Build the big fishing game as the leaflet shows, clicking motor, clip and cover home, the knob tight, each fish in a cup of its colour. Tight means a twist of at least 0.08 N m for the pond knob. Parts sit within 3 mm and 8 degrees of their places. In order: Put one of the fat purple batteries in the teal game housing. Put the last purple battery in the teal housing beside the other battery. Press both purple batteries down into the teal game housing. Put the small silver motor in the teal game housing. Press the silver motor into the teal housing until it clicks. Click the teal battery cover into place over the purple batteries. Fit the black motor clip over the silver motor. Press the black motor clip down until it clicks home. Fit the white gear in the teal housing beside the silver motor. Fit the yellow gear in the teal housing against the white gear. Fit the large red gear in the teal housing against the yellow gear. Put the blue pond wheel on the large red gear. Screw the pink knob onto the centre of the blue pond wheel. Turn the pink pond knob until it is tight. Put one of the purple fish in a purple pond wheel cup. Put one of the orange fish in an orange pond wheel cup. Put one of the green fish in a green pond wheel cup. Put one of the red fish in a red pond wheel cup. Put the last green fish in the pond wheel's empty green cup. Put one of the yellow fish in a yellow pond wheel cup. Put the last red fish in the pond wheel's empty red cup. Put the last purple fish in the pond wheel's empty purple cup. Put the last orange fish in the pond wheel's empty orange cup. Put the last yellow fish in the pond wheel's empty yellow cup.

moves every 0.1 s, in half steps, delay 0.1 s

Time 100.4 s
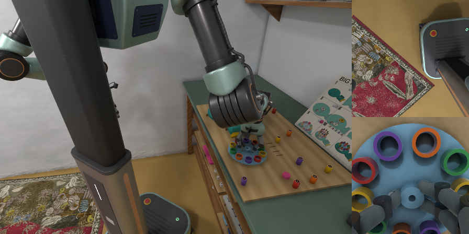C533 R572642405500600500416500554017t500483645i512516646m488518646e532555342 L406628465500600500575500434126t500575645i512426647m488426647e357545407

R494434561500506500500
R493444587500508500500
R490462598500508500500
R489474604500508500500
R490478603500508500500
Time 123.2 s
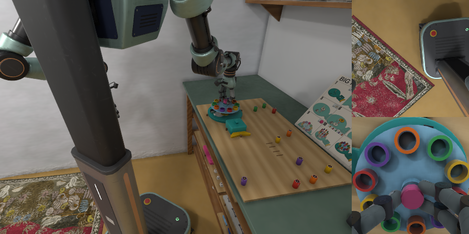C533 R565631486500600500480500598016t500483645i512517646m488516646e526554418 L406628465500600500575500434126t500575645i512426647m488426647e357545407

R496498498500616500500
R496498498500614500500
R496498500500614500500
R496498500500614500500
R496498500502616499500
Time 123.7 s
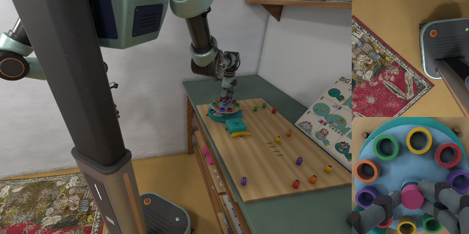C533 R564631486500600500574500567016t500483645i512517646m488516646e526554418 L406628465500600500575500434126t500575645i512426647m488426647e357545407

R498498501500616500500
R498498501500616500500
R498498501500616500500
R498498501500614500500
R501498502500616500500
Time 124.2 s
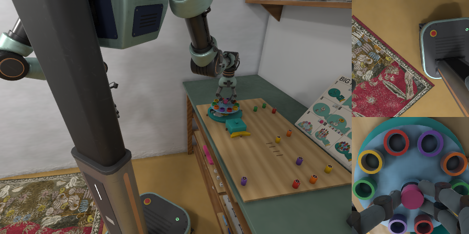C533 R564631486500600500596500470016t500483645i512517646m488516646e525554419 L406628465500600500575500434126t500575645i512426647m488426647e357545407

R501498502500616500500
R501498502500616500500
R503498501500616500500
R503498501500616500500
R502498499500616500500
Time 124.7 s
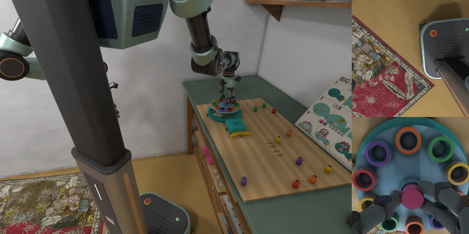C533 R564631487500600500524500403016t500483645i512517646m488516646e526554420 L406628465500600500575500434126t500575645i512426647m488426647e357545407

R502496499500608500500t500508497i500493498m500494498
R502496499500568500500t500503499i500498499m500498499
R501494497t500499500i500501500m500501500
Rt500498500i500502500m500502500
R501496497500500500500t500497500i500503500m500503500
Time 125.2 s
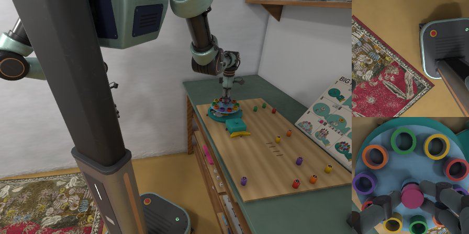C533 R564630487500600500472500404020t500481645i512519646m488518646e526554419 L406628465500600500575500434126t500575645i512426647m488426647e357545407

hold
R499498498
hold
hold
Rt500499500m500501500
Rt500498500
Ri500501500m500501500
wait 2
R499498498
R499498498502476499500
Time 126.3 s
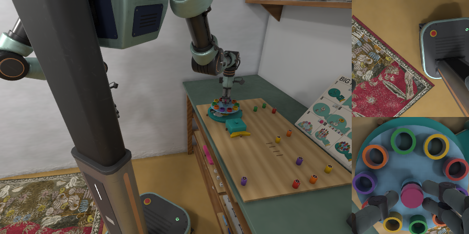C533 R564630487500600500472500404027t500477645i512522646m488521646e526553420 L406628465500600500575500434126t500575645i512426647m488426647e357545407

R496498498502432499500
R496498498500400500500
R496498498500386500500
R498498497500384500500
R498498497500384500500
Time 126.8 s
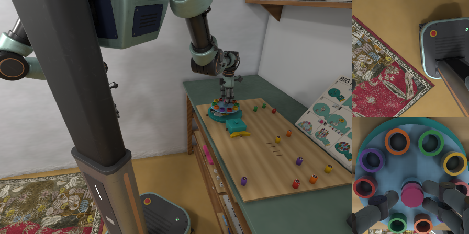C533 R564630487500600500543500410027t500477645i512522647m488521646e526554419 L406628465500600500575500434126t500575645i512426647m488426647e357545407

R498498497500384500500
R498500497500386500500
R499500494500386500500
R499498494500386500500
R500498496500384500500
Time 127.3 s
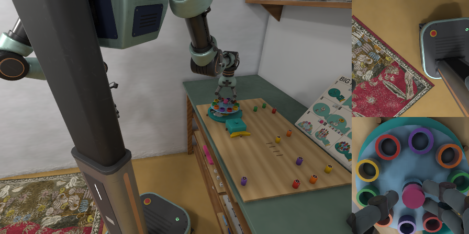C533 R563630486500600500600500492027t500477645i512522647m488521646e525554419 L406628465500600500575500434126t500575645i512426647m488426647e357545407

R501498497500386500500
R502498496501388502500
R502498496501388502500
R502500496500386500500
R501500497500384500500
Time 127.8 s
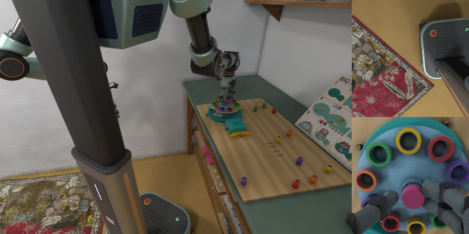C533 R564630486500600500559500580027t500477645i512522647m488521646e525555418 L406628465500600500575500434126t500575645i512426647m488426647e357545407

R501498497500382500500
R503498498500384500500
R503498498500384500500
R502498499500384500500
R500498500500384500500
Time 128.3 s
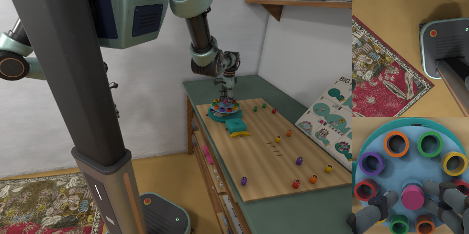C533 R565630486500600500460500591027t500477645i512522647m488521646e526554418 L406628465500600500575500434126t500575645i512426647m488426647e357545407

R500498500501386502500
R501498502501386502500
R502498499500384500500
R500498500502386499500
R498498501500386500500
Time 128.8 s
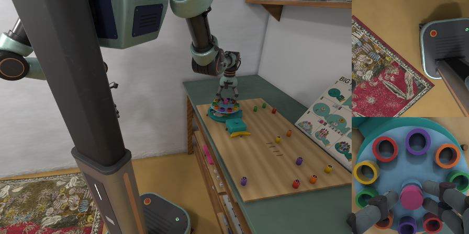C533 R565631486500600500401500513027t500477645i512522647m488521646e526554419 L406628465500600500575500434126t500575645i512426647m488426647e357545407

R498498501500384500500t500504500i500495500m500496500
R498498501500386500500
R497498499500410500500t500504500i500495500m500496500
R499498498500454500500t500501500i500495500m500496500
R499498498t500499500i500499500m500495500
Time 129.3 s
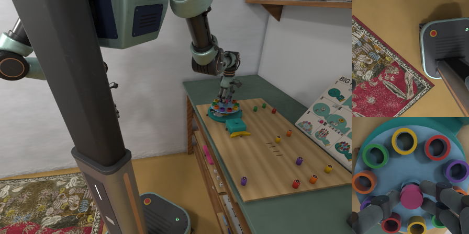C533 R565631487500600500429500429021t500480645i512518647m488518646e526553420 L406628465500600500575500434126t500575645i512426647m488426647e357545407

Rt500504499i500496499m500498499
Rt500510497i500493497m500495498
Rt500514495i500490496m500493497
Rm500492497
R502498499t500513495i500489496m500491497
hold
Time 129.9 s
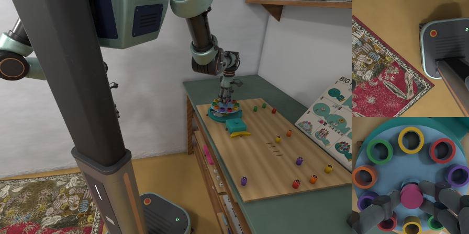C533 R565631487500600499431499428018t500482645i512517646m488516646e526553420 L406628465500600500575500434126t500575645i512426647m488426647e357545407

hold
R502498496502546499500
R502498496502592499500t500508497i500492497m500494498
R502498496500612500500
R502498496500614500500t500510497i500491497m500493498
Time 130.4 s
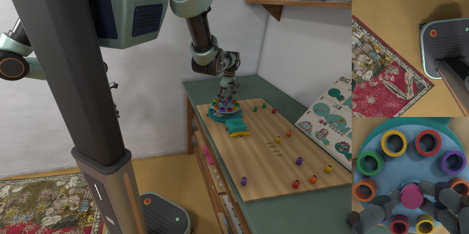C533 R565631487500600500408500462018t500482645i512517646m488516646e526554419 L406628465500600500575500434126t500575645i512426647m488426647e357545407

R501498495500616500500t500511496i500490497m500492497
R501498495500616500500t500512496i500489497m500491497
R499498494500618500500i500489496
R499498494500616500500
R497498495500616500500
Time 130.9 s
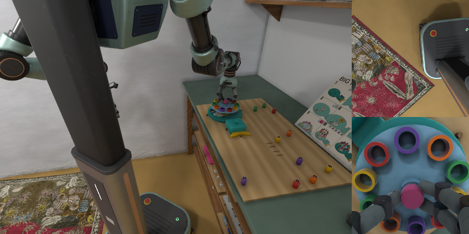C533 R565631486500600500427500568018t500482645i512517647m488516646e526554419 L406628465500600500575500434126t500575645i512426647m488426647e357545407

R497498495500616500500
R495498496500614500500
R496498498500614500500
R496498498500614500500
R496498498500614500500
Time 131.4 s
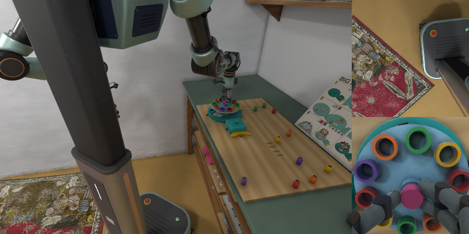C533 R565631486500600500521500598018t500482645i512517646m488516646e526554418 L406628465500600500575500434126t500575645i512426647m488426647e357545407

R495498499500616500500
R496498500500614500500
R496498500500616500500
R498498501502614499500
R498498501502616499500
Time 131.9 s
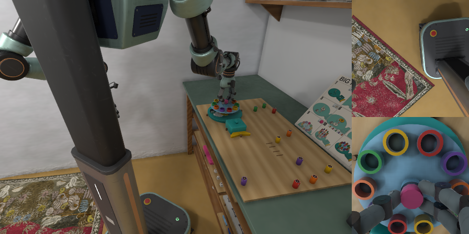C533 R564631486500600500591500541018t500482645i512517646m488516646e526554419 L406628465500600500575500434126t500575645i512426647m488426647e357545407

R499498503500614500500
R499498503500614500500
R499498503500614500500
R501498502500616500500
R501498502500618500500
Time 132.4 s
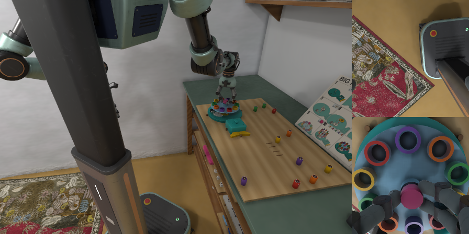C533 R564631486500600500582500443018t500482645i512517646m488516646e526554419 L406628465500600500575500434126t500575645i512426647m488426647e357545407

R503498501502616499500
R503498501502616499500
R503498498500616500500
R503496498500606500500t500509497i500492498m500493498
R503496498500570500500t500503499i500497499m500498499
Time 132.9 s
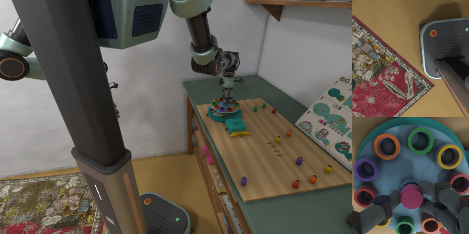C533 R564631487500600500493500400018t500482645i512517646m488516646e526554420 L406628465500600500575500434126t500575645i512426647m488426647e357545407

R501496497500528500500t500499500i500501500m500501500
R501496497t500498500i500502500m500502500
R501496497t500497500i500503500m500503500
hold
hold
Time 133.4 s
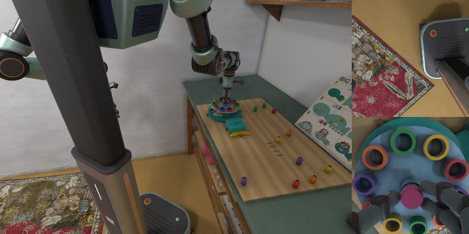C533 R565630487500600500472500404025t500478646i512520647m488520647e526553420 L406628465500600500575500434126t500575645i512426647m488426647e357545407

Ri500501500m500501500
Rt500499500m500501500
Ri500501500m500501500
R498498497m500501500
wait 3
R497498499500458500500
R497498499500416500500
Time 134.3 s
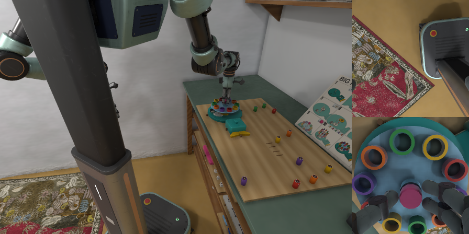C533 R564630487500600500475500403027t500477646i512522647m488521647e526554419 L406628465500600500575500434126t500575645i512426647m488426647e357545407

R496498498500400500500
R498500497500398500500
R498500497500396500500
R498498497502396499500
R498498497502394499500
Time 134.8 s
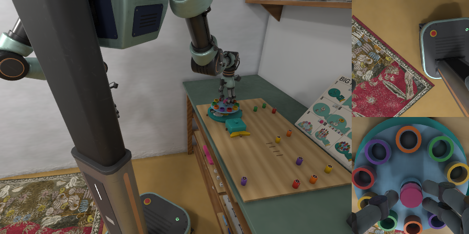C533 R564631487500600500552500415027t500477646i512522647m488521647e526554419 L406628465500600500575500434126t500575645i512426647m488426647e357545407

R497500495500394500500
R499500494500396500500
R500498496500396500500
R500498496500398500500
R501498497500396500500t500505500i500495500m500496500
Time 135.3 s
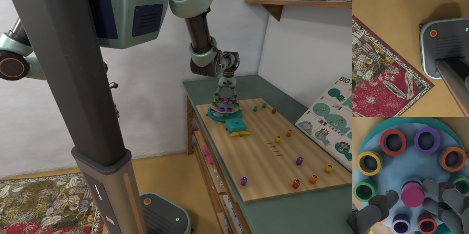C533 R564631486500600500600500502027t500477646i512522647m488521647e525555418 L406628465500600500575500434126t500575645i512426647m488426647e357545407

R500500496500398500500i500494500m500495500
R501498497500402500500t500505500m500495500
R500498496500436500500t500501500i500498499m500499500
Rt500505498i500495498m500497499
Rt500510496i500491496m500494497
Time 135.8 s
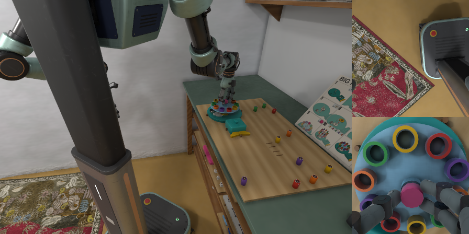C533 R564631486500600500573500569020t500481646i512520647m488517647e525555418 L406628465500600500575500434126t500575645i512426647m488426647e357545407

R499498498t500512495i500488496m500491497
R499498498500506500500t500509497i500490497m500494498
R497496499500542500500t500507497
R497496499500580500500
R498498501500600500500
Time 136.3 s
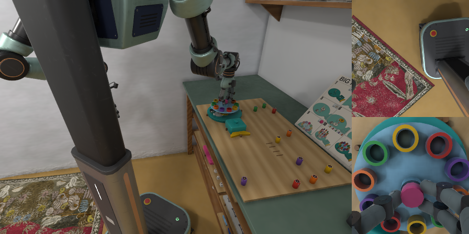C533 R564631486500600500585500553017t500483645i512519647m488516646e525555418 L406628465500600500575500434126t500575645i512426647m488426647e357545407

R498498501500604500500t500509497
R498496501500602500500t500510496i500490497
R501498502502602499500t500512496i500489497m500494498
R501498502502604499500i500489496
R501496502500604500500
